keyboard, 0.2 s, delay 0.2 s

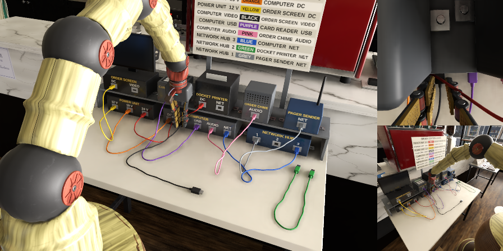R -10 637 1113, 7 98 17, 93 0 -36, 19. Base. Camera 682, 2 51 86, 100 -3 0

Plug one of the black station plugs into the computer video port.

> z10
